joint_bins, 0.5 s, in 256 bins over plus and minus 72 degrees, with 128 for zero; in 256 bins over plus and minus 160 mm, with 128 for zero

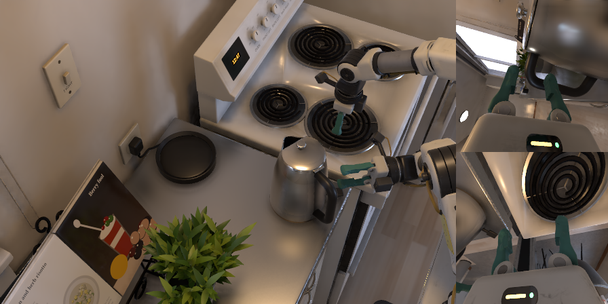R joints 7 26 -1 99 0 54 -8, 483 -239 124, 0 0 -100, 0 -100 0, 72. L joints -37 40 25 115 85 -105 -118, 405 -28 184, 81 59 0, 0 -1 -100, 42. Torso joints 726. Camera 280 748 1290, 29 -52 -80, -89 -46 -2

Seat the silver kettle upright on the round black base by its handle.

128 128 128 128 128 128 128 255 132 127 125 129 124 132 127 149 128
